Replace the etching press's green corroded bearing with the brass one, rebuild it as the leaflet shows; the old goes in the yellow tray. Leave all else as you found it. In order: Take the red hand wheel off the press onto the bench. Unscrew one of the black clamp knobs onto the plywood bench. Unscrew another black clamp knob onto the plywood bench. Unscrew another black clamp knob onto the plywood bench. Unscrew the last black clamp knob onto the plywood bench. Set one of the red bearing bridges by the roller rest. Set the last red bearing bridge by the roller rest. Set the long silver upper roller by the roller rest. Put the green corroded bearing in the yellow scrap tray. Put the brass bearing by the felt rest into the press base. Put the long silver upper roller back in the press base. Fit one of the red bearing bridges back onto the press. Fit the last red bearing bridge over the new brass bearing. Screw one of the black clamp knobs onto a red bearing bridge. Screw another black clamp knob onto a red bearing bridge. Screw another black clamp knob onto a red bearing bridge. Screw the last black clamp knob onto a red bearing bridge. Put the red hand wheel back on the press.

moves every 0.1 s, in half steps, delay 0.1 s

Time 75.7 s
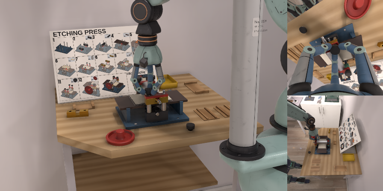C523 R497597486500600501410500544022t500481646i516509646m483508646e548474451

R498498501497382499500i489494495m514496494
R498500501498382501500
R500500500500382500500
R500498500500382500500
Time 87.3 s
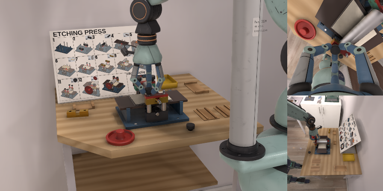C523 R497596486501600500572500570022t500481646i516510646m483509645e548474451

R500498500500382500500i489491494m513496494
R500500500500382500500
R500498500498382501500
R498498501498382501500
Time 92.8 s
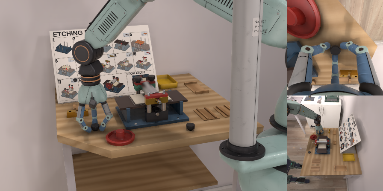C523 R452624478500600500407500536036t500474646i522513646m477513646e514506453

hold
hold
R500486500
R503470501500506500500
R509454509500540500500
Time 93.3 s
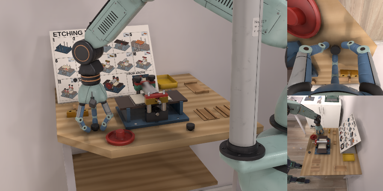C523 R452622478500600500407500536038t500473646i523514646m477513646e515504453

R516442519500578500500
R525438530500598500500
R535440541500606500500
R542446551499608498500
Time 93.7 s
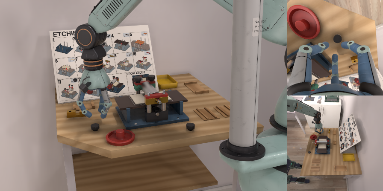C523 R458608485500600500453500588038t500473646i523514646m477513646e523495454

R543452555499608498500
R547456558502608499500
R550458560502608499500
R552464559502608499500
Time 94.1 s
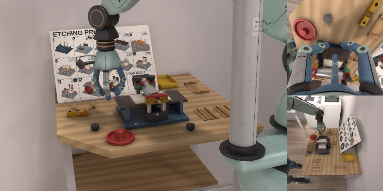C523 R468598497500600500532500595038t500473646i523514646m477513646e531489458

R550468560502610499500
R548470559500610500500
R547476558499608498500
R545480554501608497500
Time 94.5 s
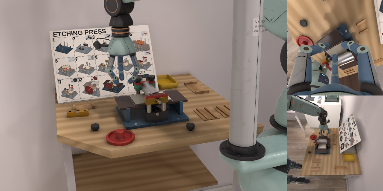C523 R479591510500600500592500539038t500473646i523514646m477513646e538487462

R541486549502608499500
R531494538502600499500
R524502528502588499500
R515506517502566499500
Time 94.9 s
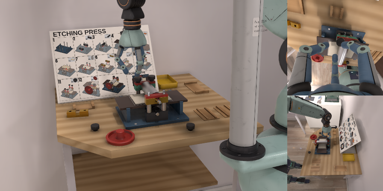C523 R487590519500600500594500465038t500473646i523514646m477513646e542486466

R506504508500542500500
R501502502500520500500
hold
hold
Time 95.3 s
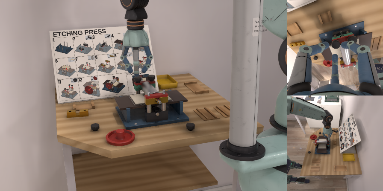C523 R487590520500600500585500447038t500473646i523514646m477513646e542487466

R500500500
R500502500
R503516501
R503528501
R503530501
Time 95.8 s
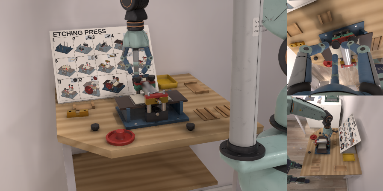C523 R488593520500600500585500448038t500473646i523514646m477513646e542488467

R503526501
R502516499
Rt500500501
R500502500i501502501
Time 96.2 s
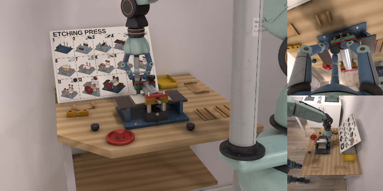C523 R488597520500600500585500448037t500473647i523512646m477513646e541489468

Rt500504500i497500501m504498500
Rt500505500
Rt500505500i496499501m504498500
Rt500505500i496498500m504498500
